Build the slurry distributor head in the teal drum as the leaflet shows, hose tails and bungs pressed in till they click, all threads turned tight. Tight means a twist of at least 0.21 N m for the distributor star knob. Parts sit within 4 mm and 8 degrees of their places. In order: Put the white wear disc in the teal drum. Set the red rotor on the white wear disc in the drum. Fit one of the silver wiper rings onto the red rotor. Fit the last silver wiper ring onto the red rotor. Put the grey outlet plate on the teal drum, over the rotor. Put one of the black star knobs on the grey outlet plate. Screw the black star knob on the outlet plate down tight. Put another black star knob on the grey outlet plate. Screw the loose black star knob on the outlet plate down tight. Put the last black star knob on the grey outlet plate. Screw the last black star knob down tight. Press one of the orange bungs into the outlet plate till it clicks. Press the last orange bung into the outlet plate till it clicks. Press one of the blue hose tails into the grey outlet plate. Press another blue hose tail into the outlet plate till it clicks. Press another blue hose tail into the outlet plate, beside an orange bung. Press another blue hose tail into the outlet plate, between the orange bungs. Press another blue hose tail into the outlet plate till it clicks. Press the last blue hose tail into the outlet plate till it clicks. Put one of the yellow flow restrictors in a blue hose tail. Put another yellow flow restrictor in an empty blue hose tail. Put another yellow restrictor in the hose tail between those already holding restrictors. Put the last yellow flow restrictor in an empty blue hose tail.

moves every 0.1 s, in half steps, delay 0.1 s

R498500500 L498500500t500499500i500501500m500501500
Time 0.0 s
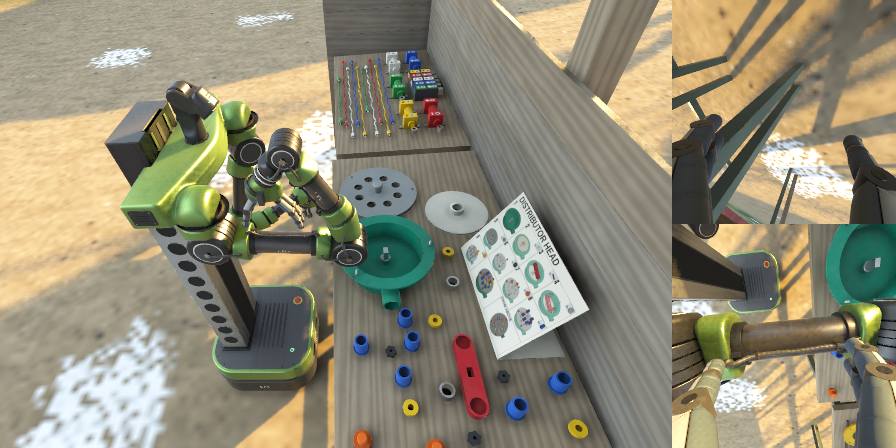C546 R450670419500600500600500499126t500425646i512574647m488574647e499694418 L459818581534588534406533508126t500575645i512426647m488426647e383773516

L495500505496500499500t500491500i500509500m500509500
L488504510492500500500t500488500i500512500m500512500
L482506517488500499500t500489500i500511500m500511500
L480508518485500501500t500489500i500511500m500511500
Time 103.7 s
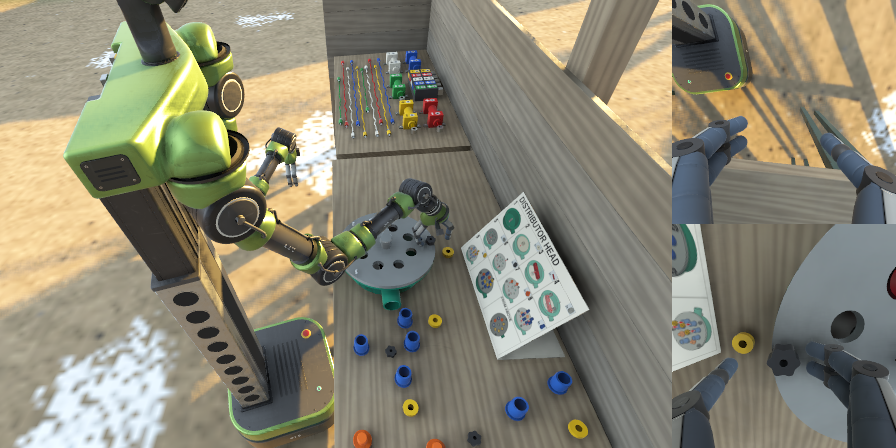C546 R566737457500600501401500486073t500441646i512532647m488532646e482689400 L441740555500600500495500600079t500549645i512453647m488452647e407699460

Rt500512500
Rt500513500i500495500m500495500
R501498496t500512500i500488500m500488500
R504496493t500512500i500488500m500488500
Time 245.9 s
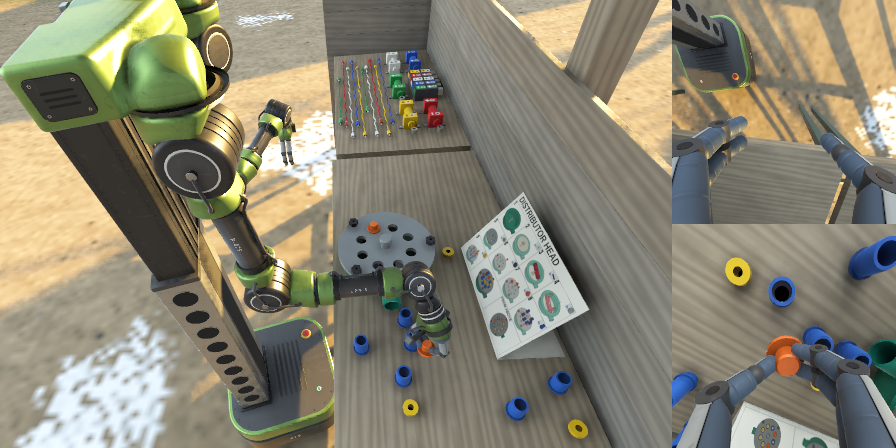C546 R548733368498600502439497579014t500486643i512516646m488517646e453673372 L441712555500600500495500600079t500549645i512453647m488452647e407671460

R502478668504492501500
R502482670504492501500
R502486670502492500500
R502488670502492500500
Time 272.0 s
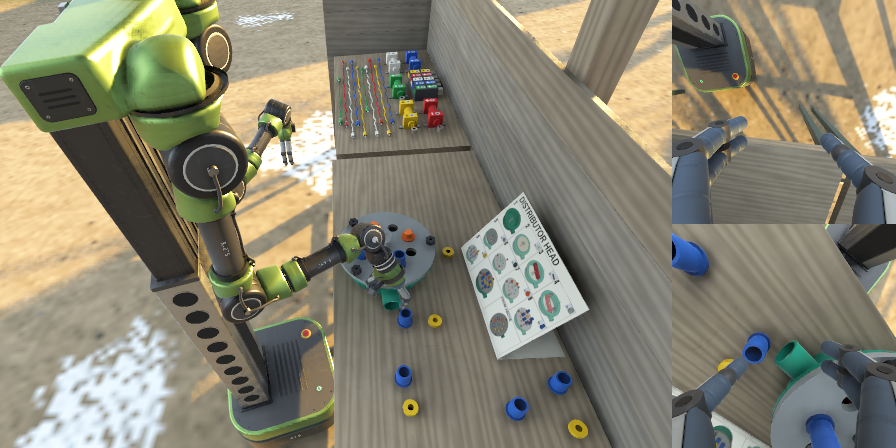C546 R526733396500600502419499559079t500451645i512547646m488548647e437673366 L441712555500600500495500600079t500549645i512453647m488452647e407671460

R526504323497486497500
R526506325497486497500
R525514340497486497500
R522524361497488497500
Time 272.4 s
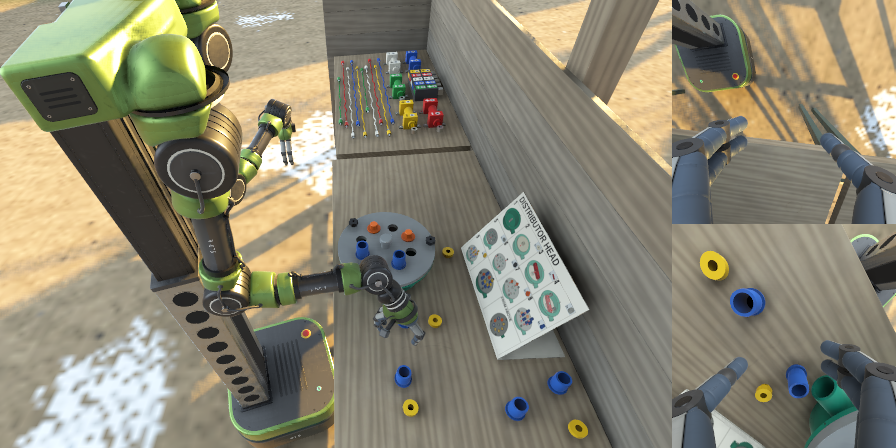C546 R530734368500600501415499552079t500451645i512548646m488548647e429672369 L441712555500600500495500600079t500549645i512453647m488452647e407671460

R514536405
R510542445498494500500
R503534476
R500520492
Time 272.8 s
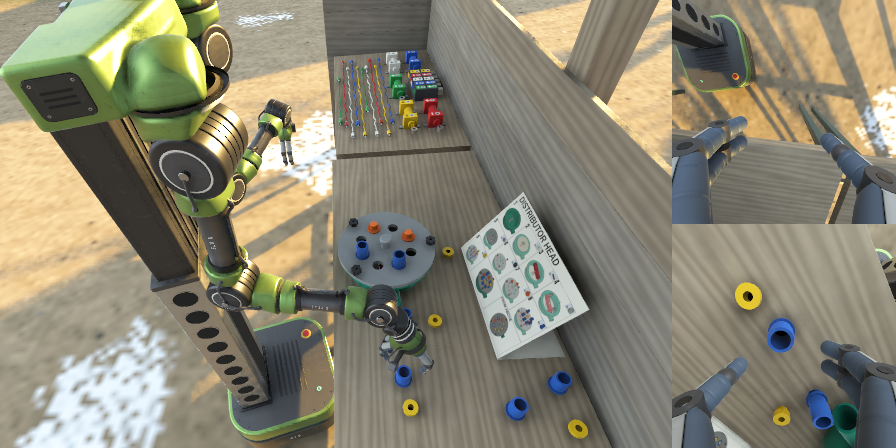C546 R532740353500600501412500548079t500451645i512548646m488548647e432672373 L441712555500600500495500600079t500549645i512453647m488452647e407671460

hold
hold
hold
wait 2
R499512496t500509500i500491500m500492500
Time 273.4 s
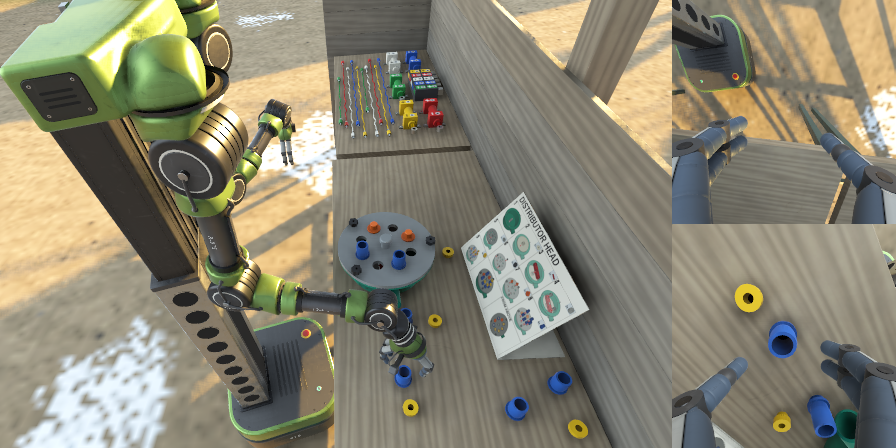C546 R532742353500600500412500547079t500451645i512548646m488548647e433672373 L441712555500600500495500600079t500549645i512453647m488452647e407671460

R498524491t500512500i500488500m500488500
R498536489t500512500i500488500m500488500
R496544489t500512500i500488500m500488500
R498544491t500512500i500488500m500488500
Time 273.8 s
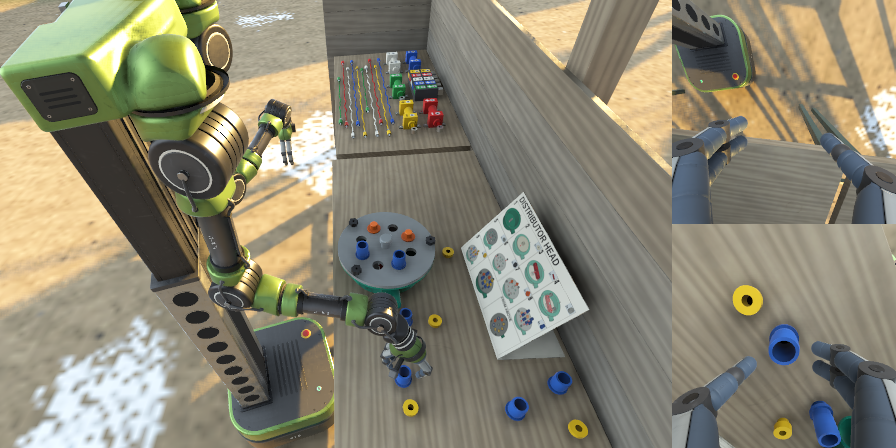C546 R532746352500600500412500547057t500462645i512537646m488537647e433672373 L441712555500600500495500600079t500549645i512453647m488452647e407671460

R497540495t500512500i500488500m500488500
R498528498t500511500i500489500m500488500
Rt500510497i500492498m500492498
Rt500523490i500483494m500482494
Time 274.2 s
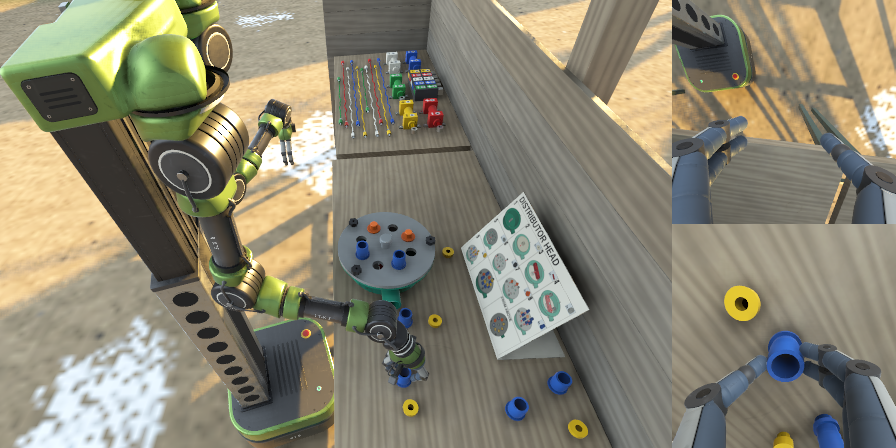C546 R532752351500600500412500547033t500475646i512524647m488525647e435673373 L441712555500600500495500600079t500549645i512453647m488452647e407671460

Rt500536480i500473488m500472488
Rt500537479i500470487m500469487
Rm500468486
Rt500535481i500469487
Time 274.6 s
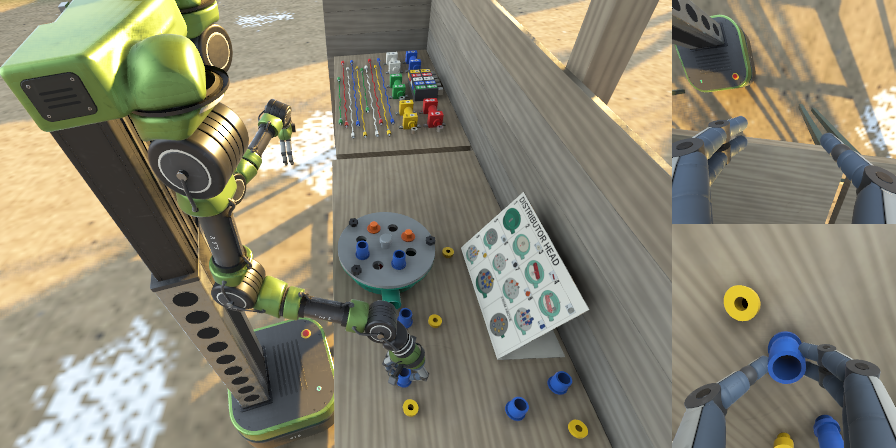C546 R532752351500600500412500547029t500478643i512524646m488525646e435673373 L441712555500600500495500600079t500549645i512453647m488452647e407671460

hold
R498488500
R498466500
R496436511
R491406531500498500500
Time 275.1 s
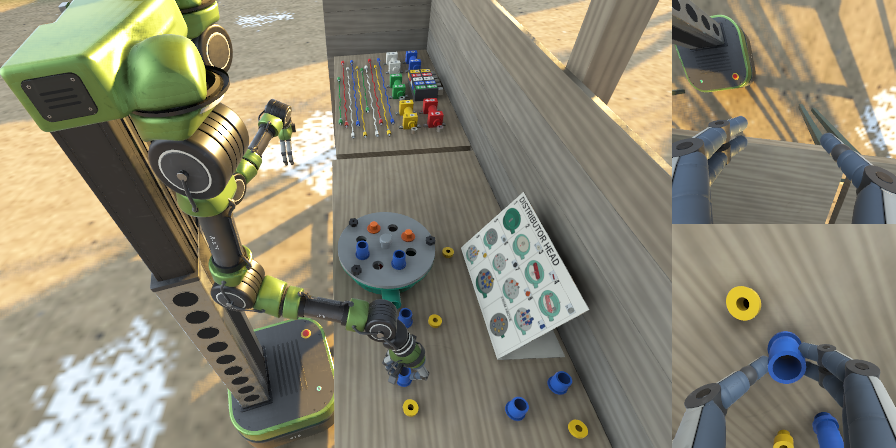C546 R532748351500600500412500547029t500478643i512524646m488525646e434673373 L441712555500600500495500600079t500549645i512453647m488452647e407671460

R484394566500496500500
R478400604500492502500
R472412631502490502500
R469422645502490502500
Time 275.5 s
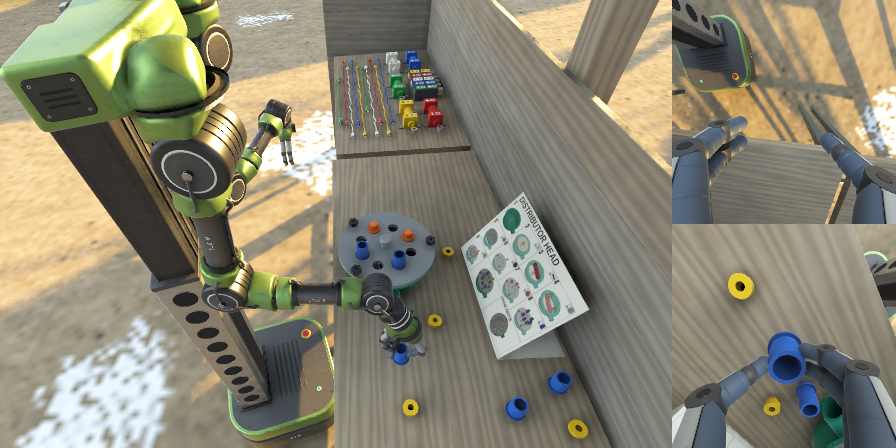C546 R530734362500600500411500545029t500478643i512524646m488525646e429672372 L441712555500600500495500600079t500549645i512453647m488452647e407671460

R465426650503490503500
R467426652503490505500
R467428652503490505500
R467428654503490505500
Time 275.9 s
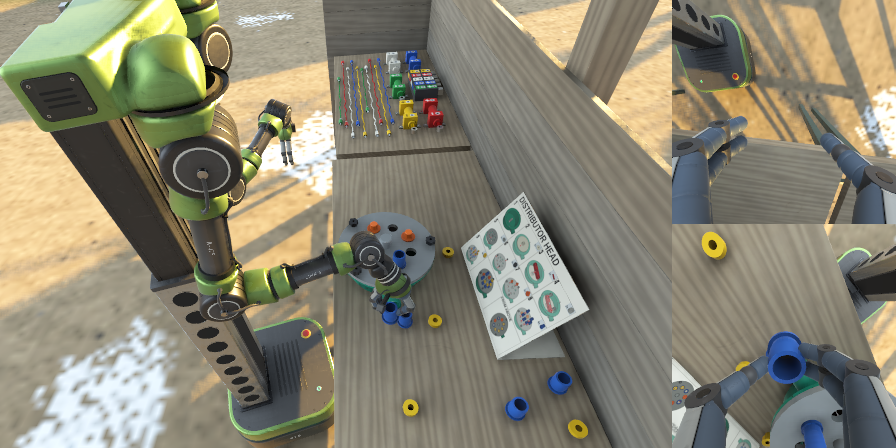C546 R524720389498600500408498539029t500478643i512524646m488525646e429672365 L441712555500600500495500600079t500549645i512453647m488452647e407671460

R466440658502490502500
R464456664502490502500
R464476668502490502500t500534483m500467486
R463488670502490502500
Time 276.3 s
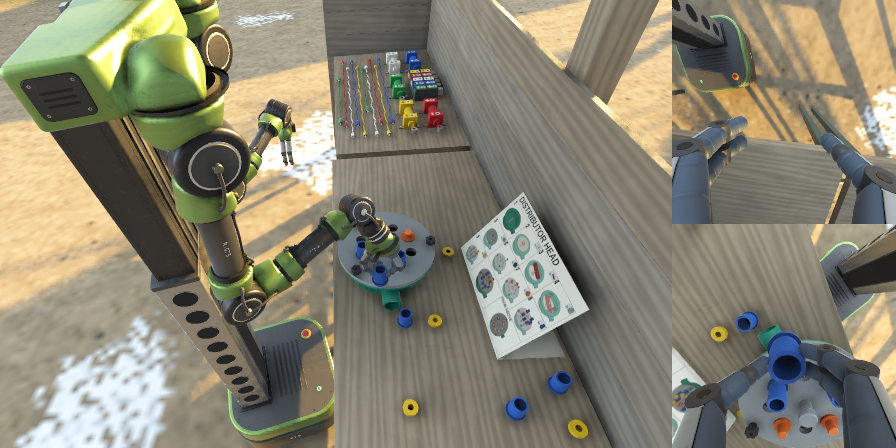C546 R520713411498600500406498535029t500478643i512524646m488525646e436673365 L441712555500600500495500600079t500549645i512453647m488452647e407671460

R463496670502488500500
R461498670502488500500
R461502670502488500500
R462504668502490502500
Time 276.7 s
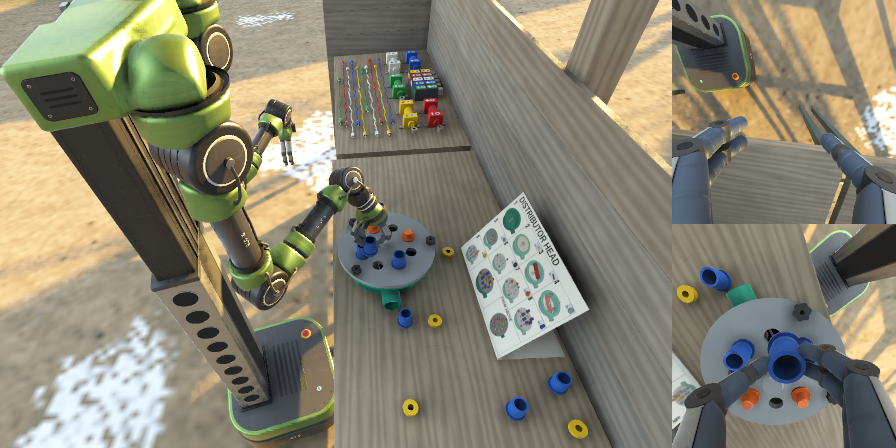C546 R513712442497600500404498528029t500478643i512524646m488525646e450673377 L441712555500600500495500600079t500549645i512453647m488452647e407671460

R467522644502492502500
R475552607502492500500
R484570564
R492572529
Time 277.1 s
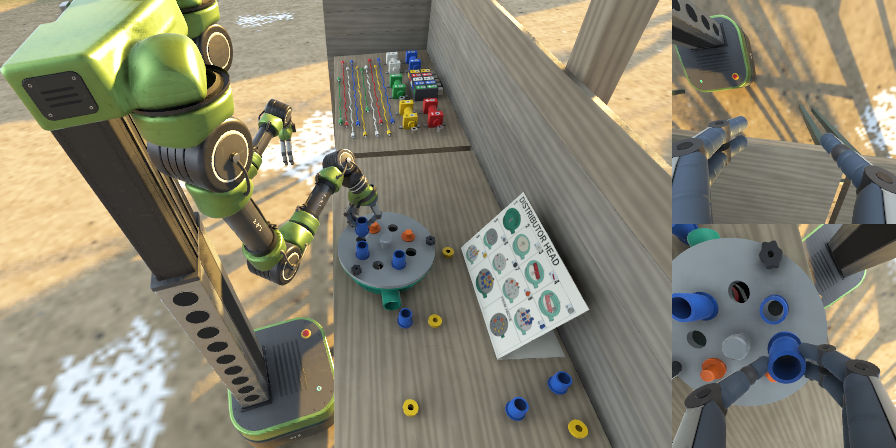C546 R509719462497600499403497524029t500478643i512524646m488525646e454671389 L441712555500600500495500600079t500549645i512453647m488452647e407671460

R496554509
R498532500
hold
R498504498
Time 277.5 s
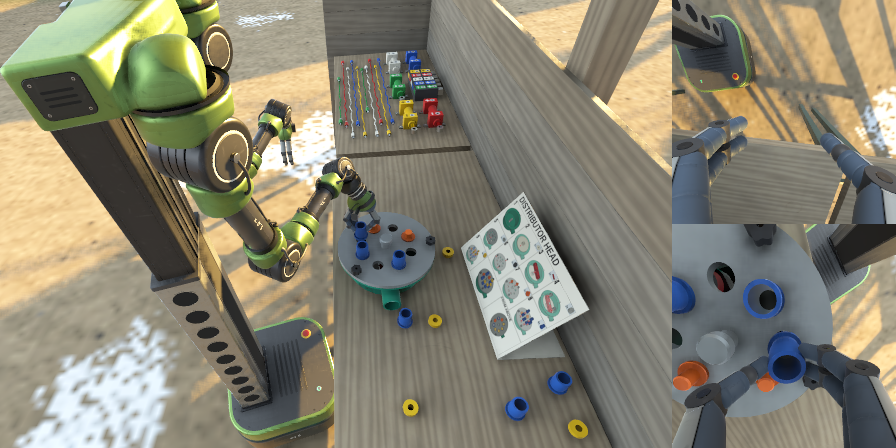C546 R508725463497600500403497523029t500478643i512524646m488525646e455671390 L441712555500600500495500600079t500549645i512453647m488452647e407671460

hold
hold
R499498496502500500500
R499500494504500501500
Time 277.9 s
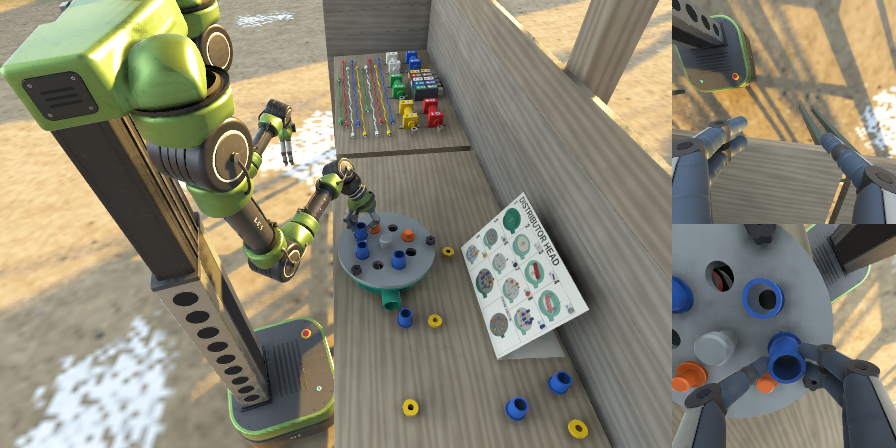C546 R508726463497600500403497523029t500478643i512524646m488525646e454671390 L441712555500600500495500600079t500549645i512453647m488452647e407671460

R500502492506500501500
R500506492
R501508496
R500512498
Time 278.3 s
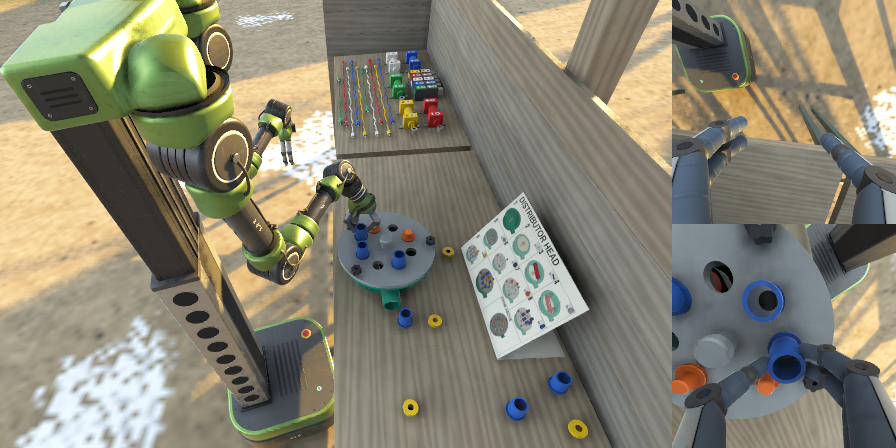C546 R509727462496600503403496523029t500478643i512524646m488525646e454671388 L441712555500600500495500600079t500549645i512453647m488452647e407671460

R498514498
R498514498
R497514497
R498512498
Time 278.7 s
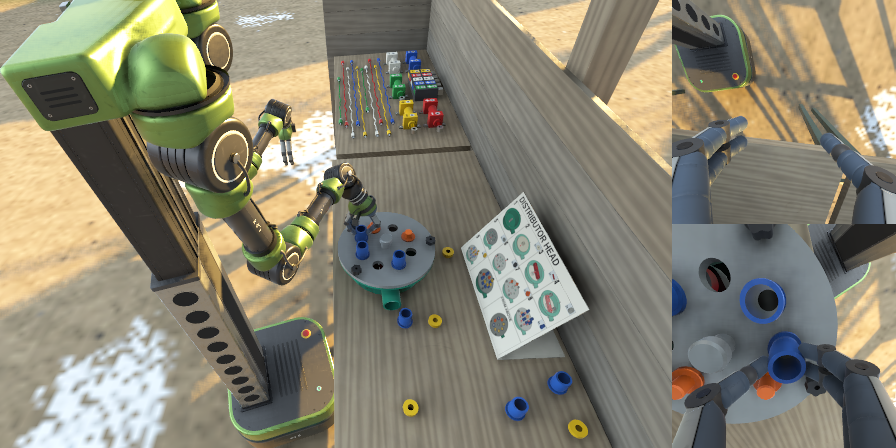C546 R509729462496600503403496523029t500478643i512524646m488525646e454671388 L441712555500600500495500600079t500549645i512453647m488452647e407671460

R498510498
hold
R498502498
Ri500469486m500467485
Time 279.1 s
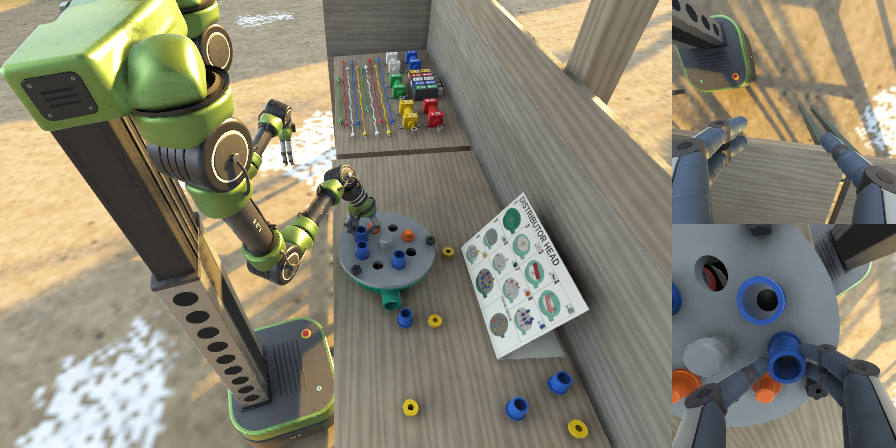C546 R509730462496600503403496523029t500478643i512524646m488525646e454671388 L441712555500600500495500600079t500549645i512453647m488452647e407671460

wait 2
R498510498
R498520498
R498524498
R497528495
R499528496t500535481i500470488m500469487
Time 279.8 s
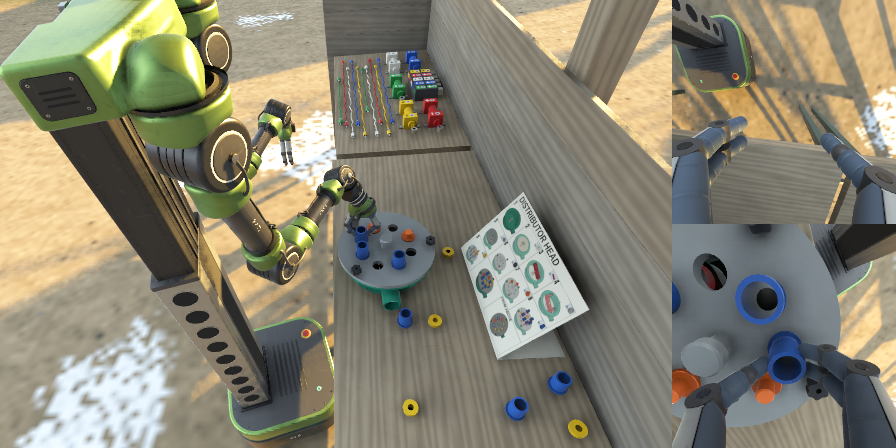C546 R509731463497600503403496523029t500478643i512523645m488525646e454671389 L441712555500600500495500600079t500549645i512453647m488452647e407671460

hold
R499518496
R497508495
R497500495
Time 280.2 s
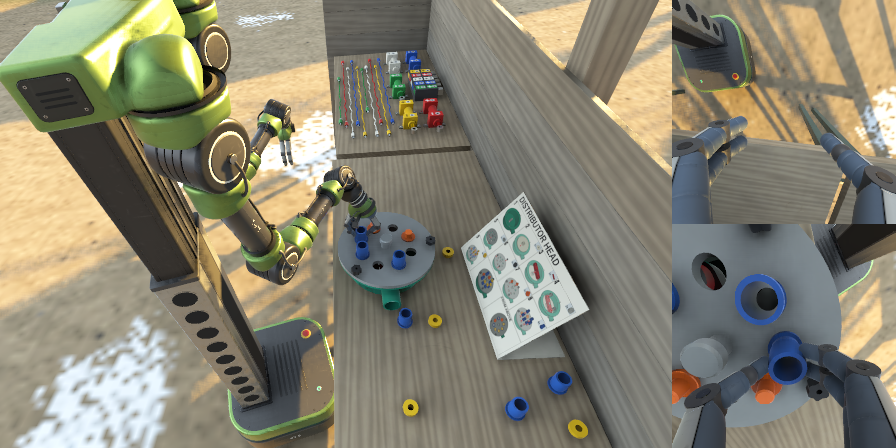C546 R509731462497600503403496523029t500479643i512524645m488526646e454671389 L441712555500600500495500600079t500549645i512453647m488452647e407671460

R497494495
R497494495
hold
hold
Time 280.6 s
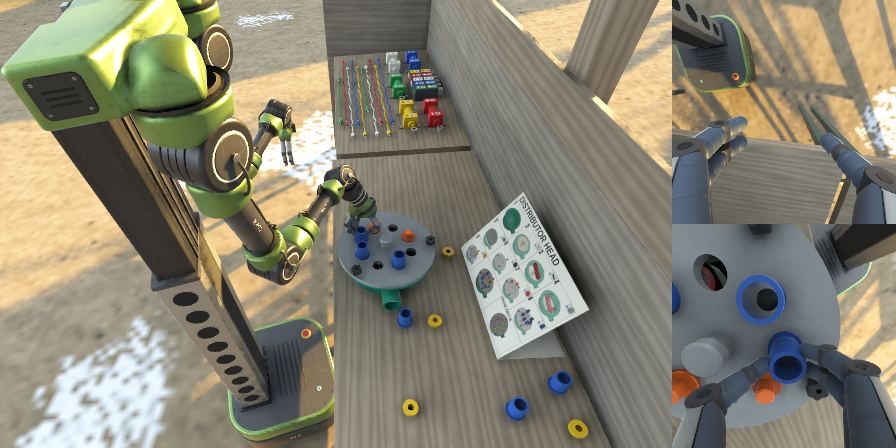C546 R509731462496600503403496523029t500479643i512524646m488526646e454671388 L441712555500600499495500600079t500549645i512453647m488452647e407671460

hold
Rt500519493i500484495m500483495
Rt500501500i500500501m500499500
Rt500499500i500501500m500501500
R498496498t500498500i500503500m500503500
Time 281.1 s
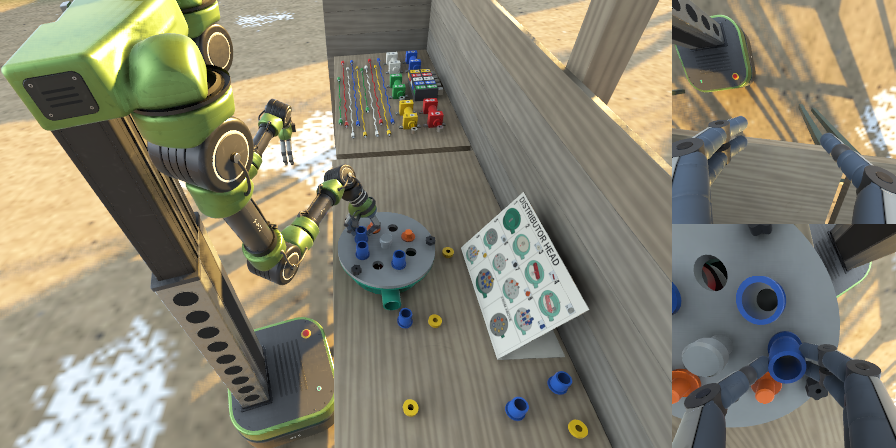C546 R509730462496600503403496523033t500476644i512525647m488527647e454671388 L441712555500600500495500600079t500549645i512453647m488452647e407671460

R498496498t500498499i500503499m500503499
R498492498t500492500i500508500m500508500
R501474494t500479501i500516500m500515500
R506456483t500478502i500519501m500518501
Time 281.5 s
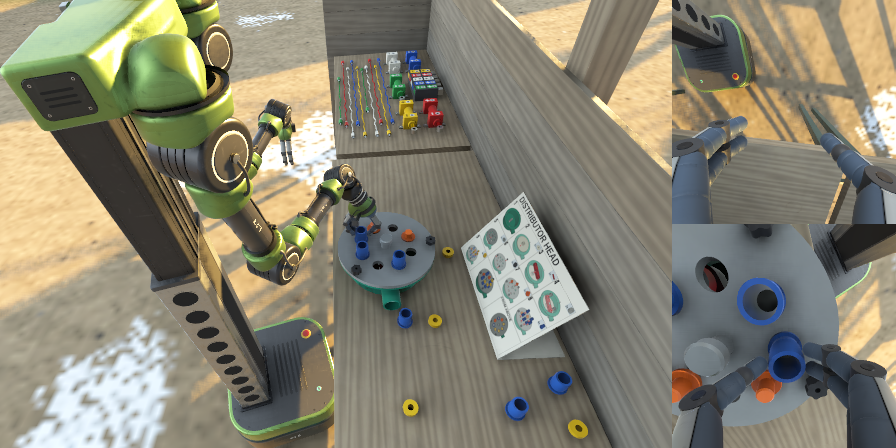C546 R509729462496600503403496523048t500468644i512533646m488535646e454671388 L441712555500600500495500600079t500549645i512453647m488452647e407671460

R526448448500500498500
R545456405498500498500
R565470371497500495500t500497500
R575484351
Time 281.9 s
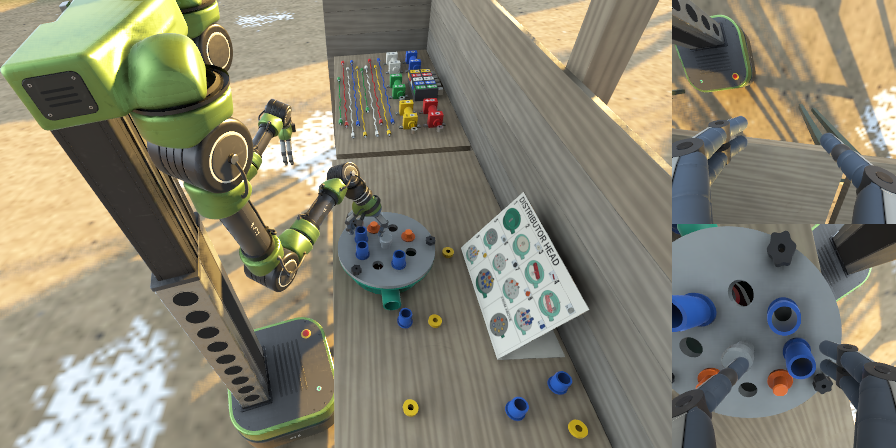C546 R515722451497600502403497523078t500452645i512547647m488548647e452672382 L441712555500600499495501600079t500549645i512453647m488452647e407671460

R579494343497500495500
R579502341497500495500
R579508341497500495500
R579514341497500495500
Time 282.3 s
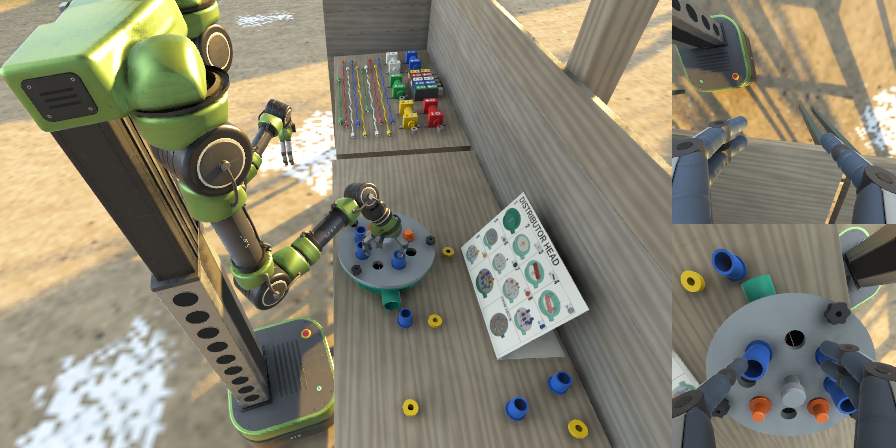C546 R528722426499600502403498523079t500451645i512547647m488548647e447673373 L441712555500600500495500600079t500549645i512453647m488452647e407671460

R579520341i500501500
R579526341
R579530343
R579534345
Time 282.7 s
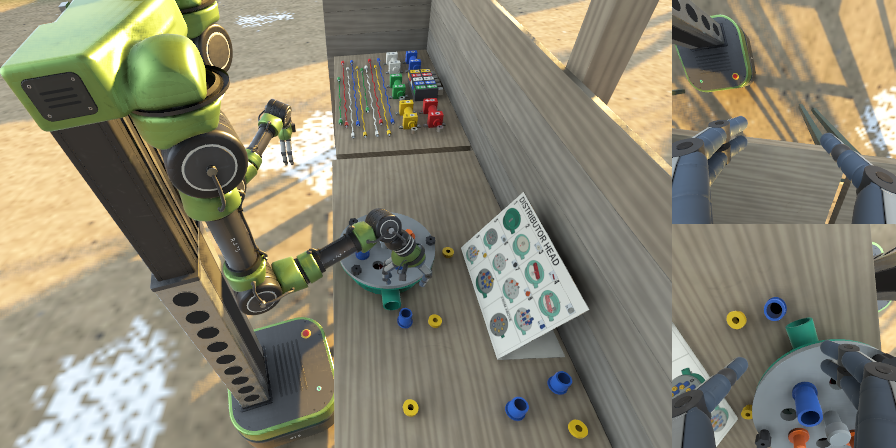C546 R541725401499600501403499523079t500451645i512548647m488548647e445673371 L441712555500600500495500600079t500549645i512453647m488452647e407671460

R571542360
R558548382
R540552421
R522550456
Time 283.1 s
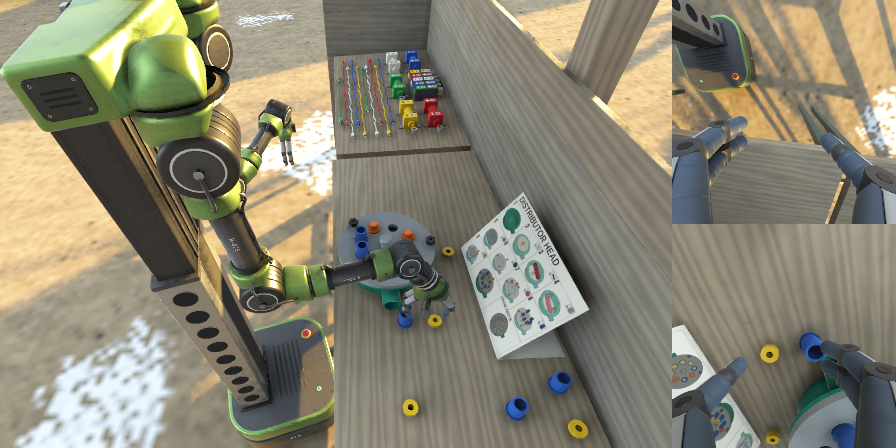C546 R552733381500600501403499523079t500451645i512548647m488548647e450673372 L441712555500600500495500600079t500549645i512453647m488452647e407671460

R508538481
hold
hold
hold
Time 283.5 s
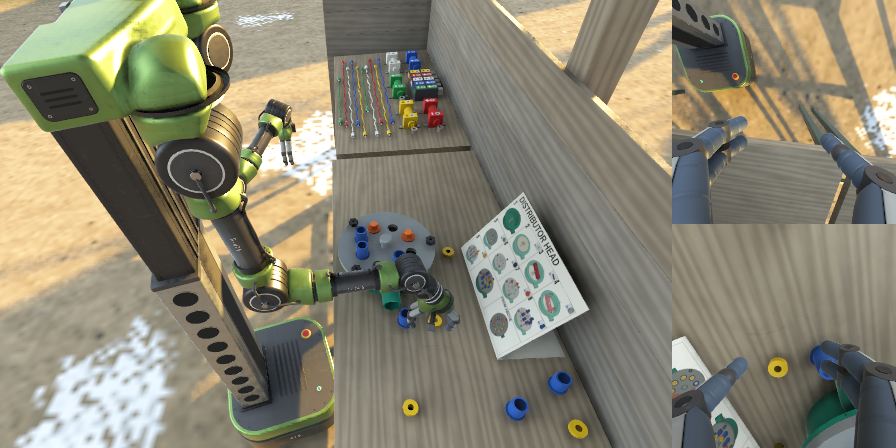C546 R553738379500600501403500523079t500451645i512548647m488548647e451673372 L441712555500600500495500600079t500549645i512453647m488452647e407671460

hold
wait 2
B502498500
B508491500
B516481500
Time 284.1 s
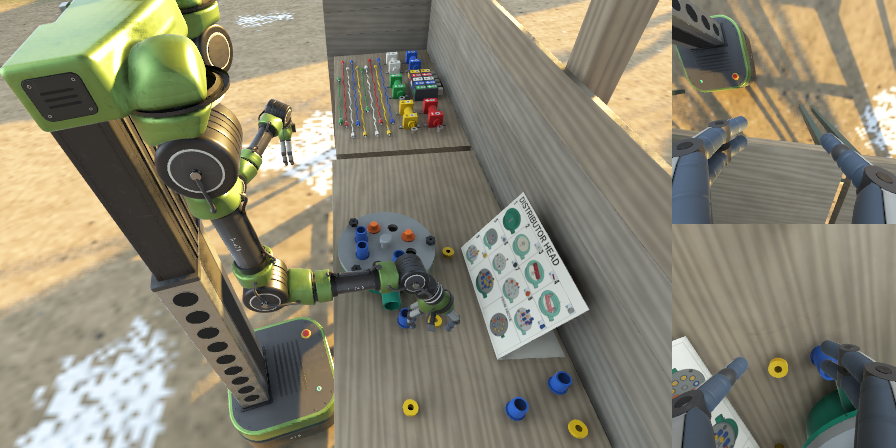C546 R553738379500600501403500523079t500451645i512548647m488548647e451673372 L441712555500600500495500600079t500549645i512453647m488452647e408671460

R503502497500500500500 B525471500
R508506491 B532463500
B537458500
B540454500
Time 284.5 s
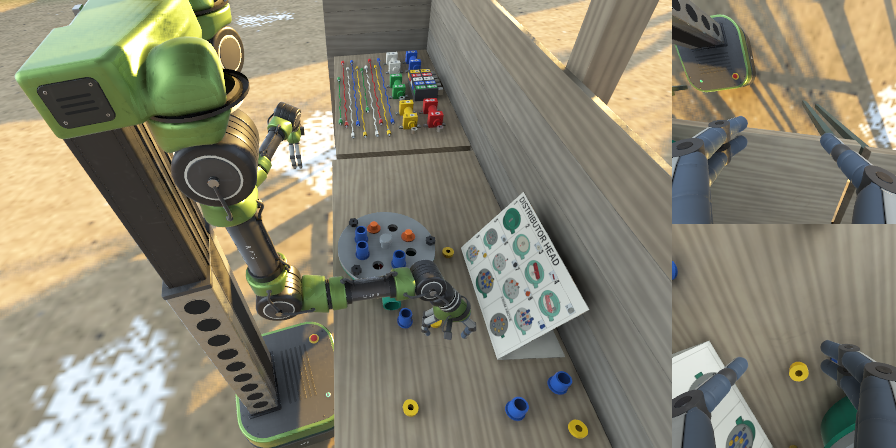C546 R568737369501600500403501523079t500451645i512548647m488548647e469673360 L456712545500600500495500600079t500549645i512453647m488452647e425671448

B541452499
B540453499
B537457500
B533462500
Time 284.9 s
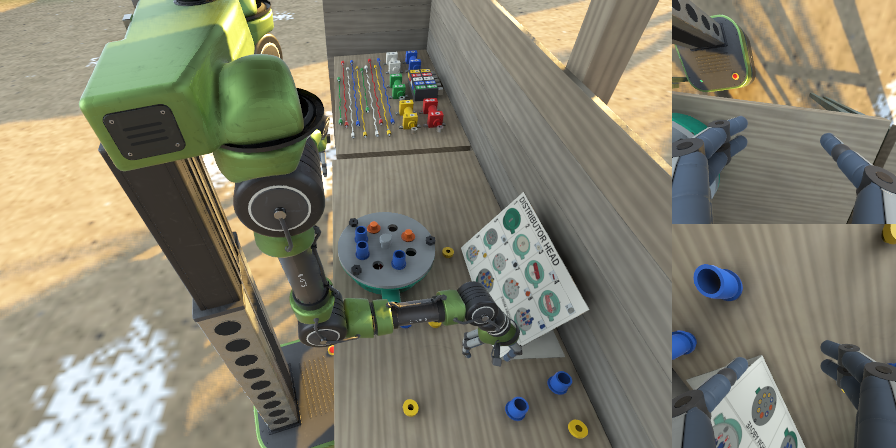C546 R591738353500600501403500523079t500451645i512548647m488548647e491673345 L480712529499600500495500600079t500549645i512453647m488452647e448671433

B527469500
B520478500
B511487500
hold
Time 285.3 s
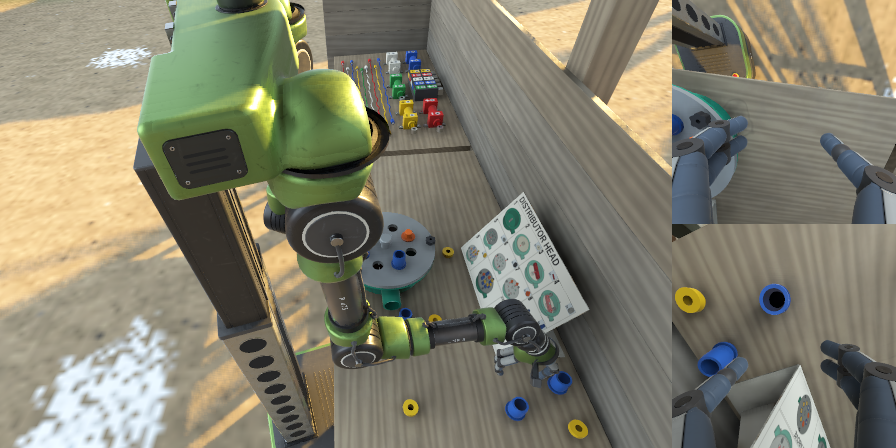C546 R605738344500600501403500523079t500451645i512548647m488548647e502673338 L494712520499600500495500600079t500549645i512453647m488452647e460671425

hold
hold
hold
hold
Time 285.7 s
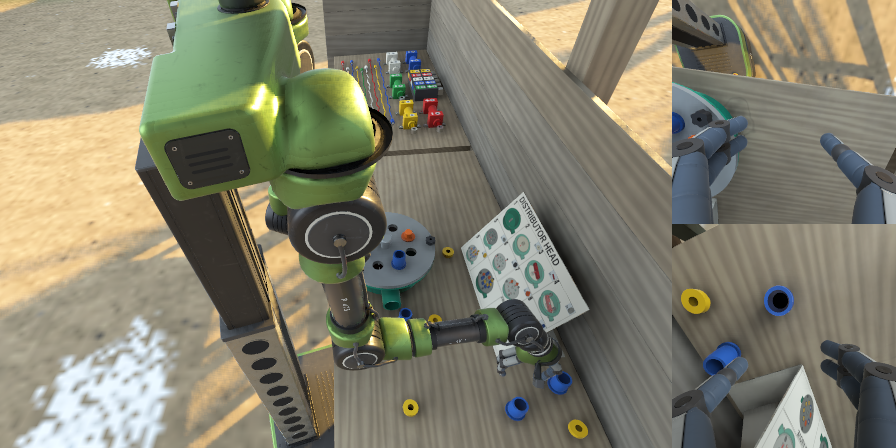C546 R604737344501600500403501523079t500451645i512548647m488548647e502673338 L492712521500600500495500600079t500549645i512453647m488452647e459671426

hold
hold
hold
hold
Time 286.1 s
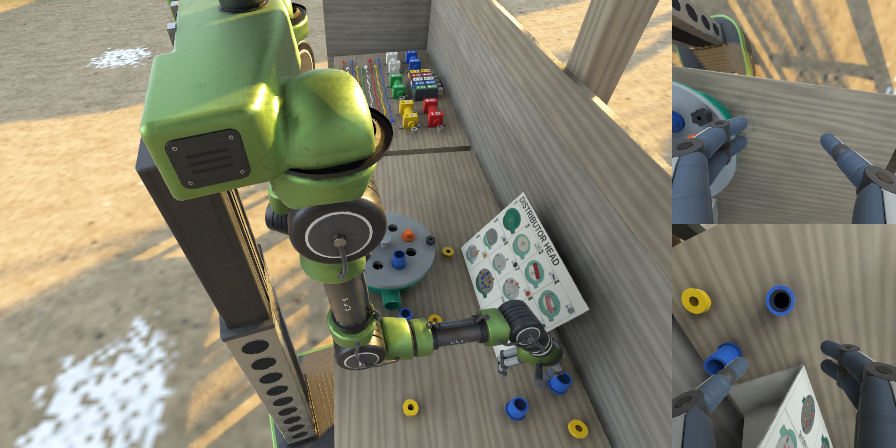C546 R605738344500600501403500523079t500451645i512548647m488548647e503673338 L494712520499600500495500600079t500549645i512453647m488452647e460671426

hold
hold
hold
hold
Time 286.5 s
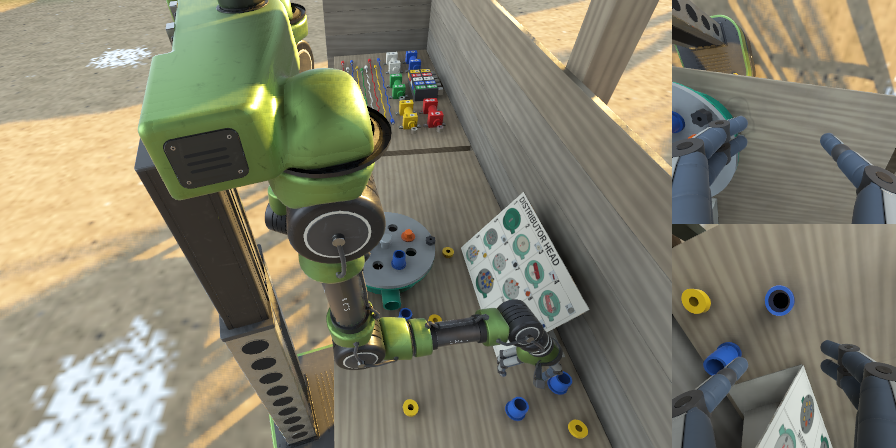C546 R605737344501600500403500523079t500451645i512548647m488548647e502673337 L493712520500600500495500600079t500549645i512453647m488452647e459671426

L514498483
L532498464500502500500
L561500437500510500500
L584500416500516500500
